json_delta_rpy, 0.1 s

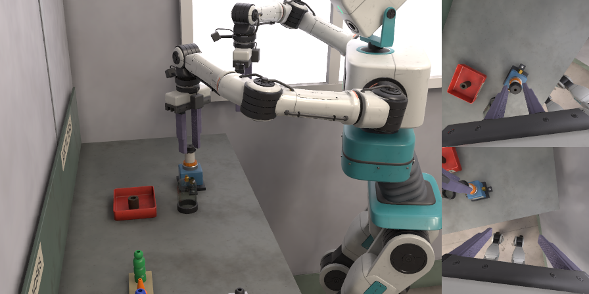R 438 -40 200, 0 0 -100, 0 -100 0, 128. L 560 159 122, 0 0 -100, -53 -85 0, 40. Camera 176 1584 748, 19 -90 -39, -98 -20 -1

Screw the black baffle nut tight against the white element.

{"left": {"rotation": {"roll": 0.0, "pitch": 0.0, "yaw": 9.5}}}
